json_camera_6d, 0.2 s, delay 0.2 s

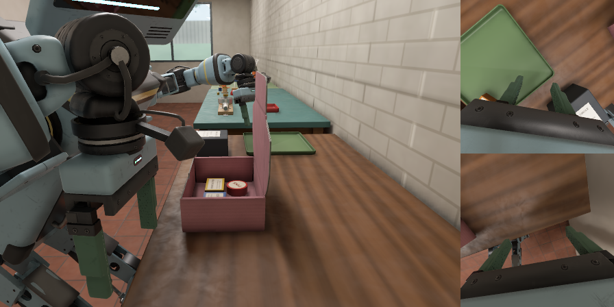R -117 107 349, 1 95 32, -14 32 -94, 110. L 87 -117 1109, 20 98 8, -78 20 -60, 57. Base. Camera 358, -1 -95 -32
{"right": {"position": [-0.117, 0.107, 0.349], "rotation": [0.991, 0.031, -0.133, -0.136, 0.319, -0.938], "gripper": 0.110}, "left": {"position": [0.087, -0.117, 1.109], "rotation": [0.597, -0.058, -0.800, -0.778, 0.202, -0.595], "gripper": 0.057}, "base": [0.000, 0.000, 0.000]}

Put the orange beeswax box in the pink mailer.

{"right": {"position": [-0.117, 0.107, 0.349], "rotation": [0.991, 0.031, -0.133, -0.136, 0.318, -0.938], "gripper": 0.110}, "left": {"position": [0.110, -0.146, 1.197], "rotation": [0.410, -0.017, -0.912, -0.902, 0.142, -0.409], "gripper": 0.057}, "base": [0.000, 0.000, 0.000]}
